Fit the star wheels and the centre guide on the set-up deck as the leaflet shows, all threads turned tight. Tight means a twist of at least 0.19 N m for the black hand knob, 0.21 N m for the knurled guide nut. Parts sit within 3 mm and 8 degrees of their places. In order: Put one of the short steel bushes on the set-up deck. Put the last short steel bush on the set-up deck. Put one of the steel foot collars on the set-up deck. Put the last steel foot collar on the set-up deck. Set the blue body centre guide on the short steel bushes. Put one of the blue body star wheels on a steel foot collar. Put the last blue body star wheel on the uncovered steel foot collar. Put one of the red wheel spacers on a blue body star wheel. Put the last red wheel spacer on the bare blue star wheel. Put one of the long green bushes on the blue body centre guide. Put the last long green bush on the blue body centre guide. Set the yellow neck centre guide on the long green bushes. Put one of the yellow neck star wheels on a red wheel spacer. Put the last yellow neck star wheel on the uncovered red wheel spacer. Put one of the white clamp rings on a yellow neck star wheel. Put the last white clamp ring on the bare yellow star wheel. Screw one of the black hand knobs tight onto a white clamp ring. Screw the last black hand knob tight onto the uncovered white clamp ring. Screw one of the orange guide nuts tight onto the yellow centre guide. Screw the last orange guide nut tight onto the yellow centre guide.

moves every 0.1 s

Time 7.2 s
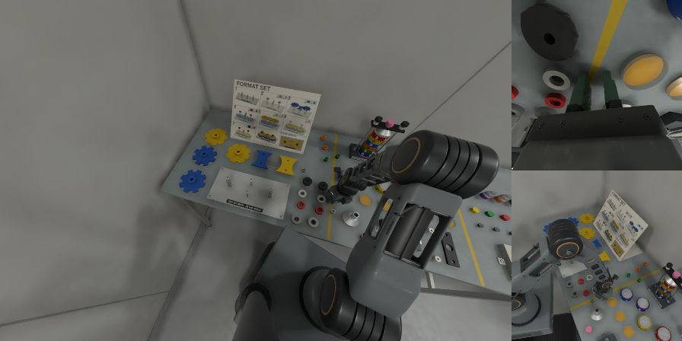C558 R591685324500600500598500522022e576560291

hold
hold
R500495500
R500486500
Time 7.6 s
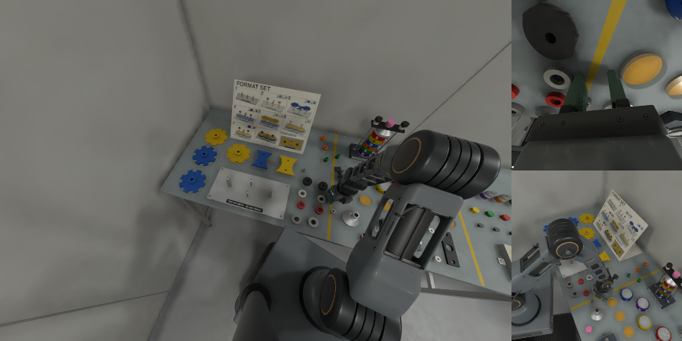C558 R591683324500600500598500522035e576559290

R500475500
R500465501
R500466501
R500477500
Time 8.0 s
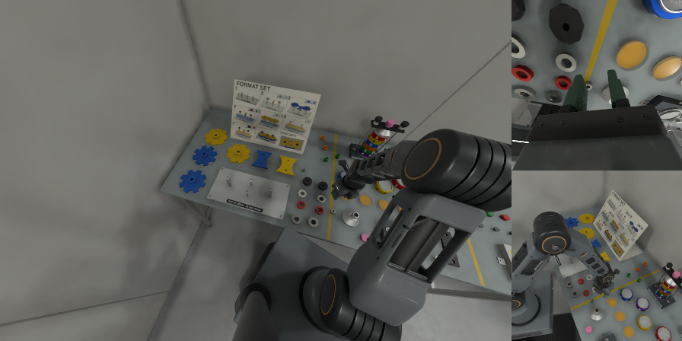C558 R591671325501600500598499522035e573551283

R500490500
R500497500
hold
hold
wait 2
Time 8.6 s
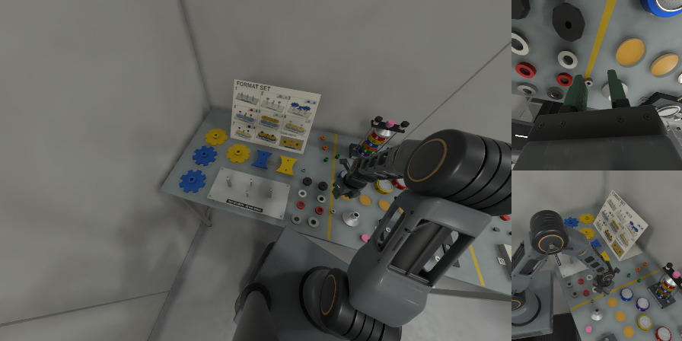C558 R591669324500600500598500522035e572550281

R499499497500492500500
R498498492500482500500
R496497487500469500500
R495497483500459501500
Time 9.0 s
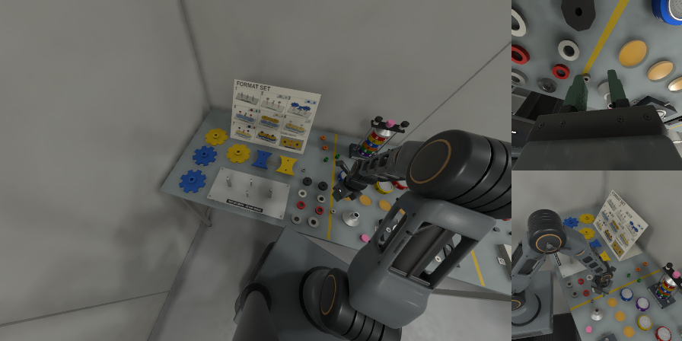C558 R590669321501600500589500545035e572548280

R495497482500453501500
R495498483500452500500
R494498484500459500500
R494500485500468500500
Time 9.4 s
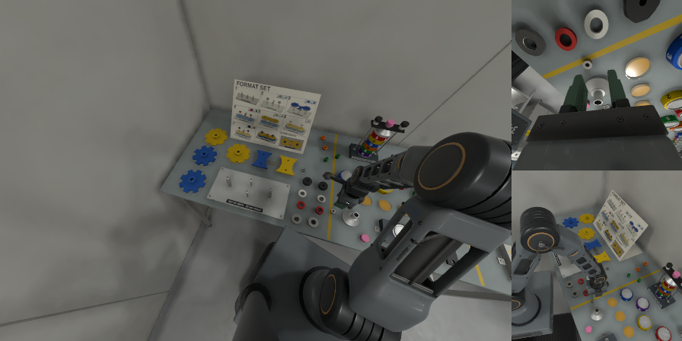C558 R588668314500600500544500590035e570545276

R496503487500482500500
R498507490500493500500
R499505495
hold
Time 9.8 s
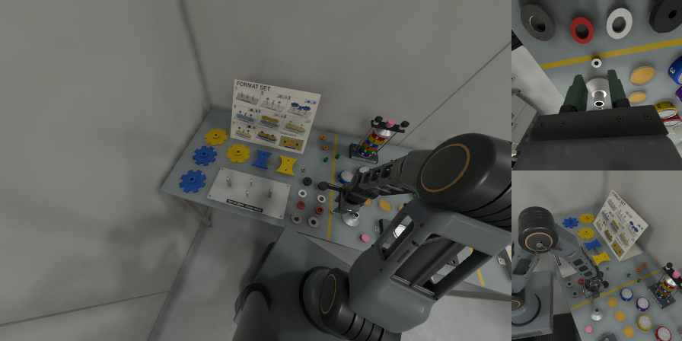C558 R587669310500600500529500596035e570545275

hold
hold
hold
R500510500
R500521500
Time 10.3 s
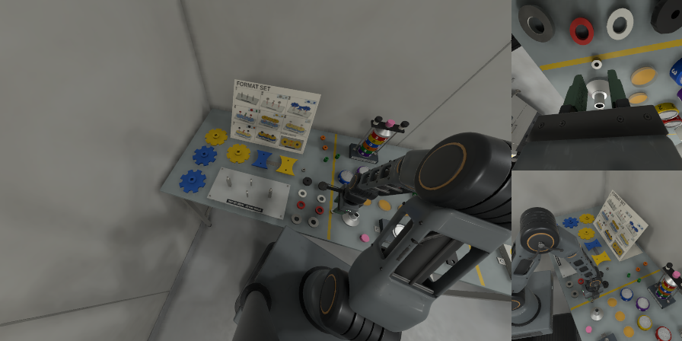C558 R587672310500600500529500596035e571546276

R500529500
R500530499
R500525499
R500518500
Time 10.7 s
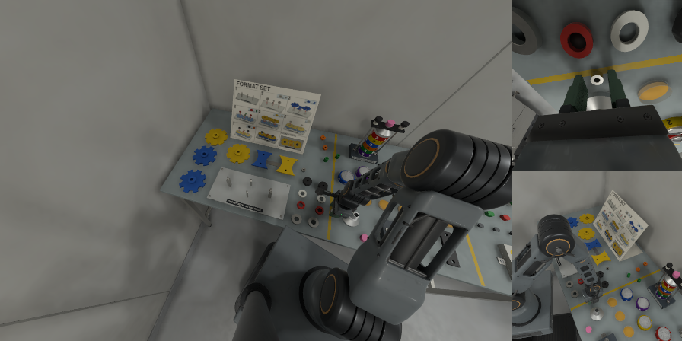C558 R587683310500600500529500596035e575553285

R500510500
hold
hold
R500499499500500500473
hold
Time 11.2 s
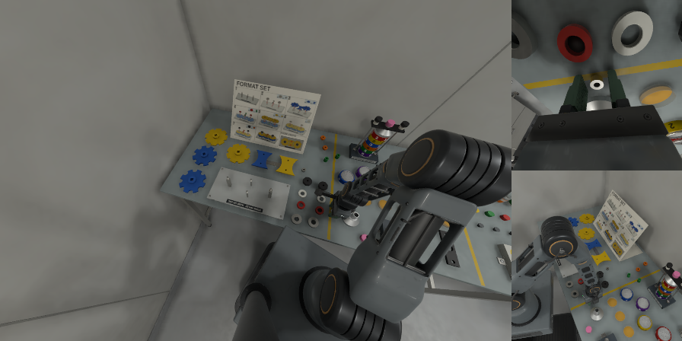C558 R587685310500600500529500596035e576555286

hold
hold
hold
hold
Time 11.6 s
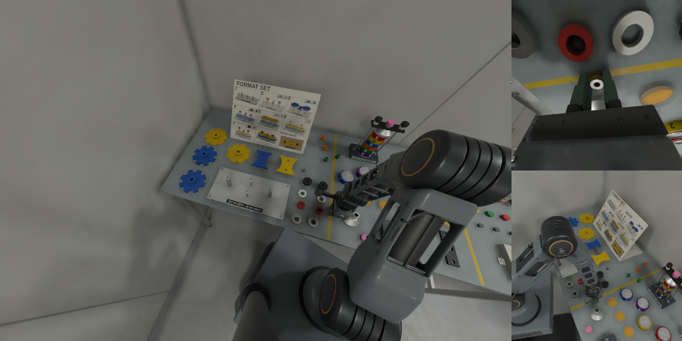C558 R587685310500600500529500596020e576555286

hold
hold
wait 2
R500494500
R500486501
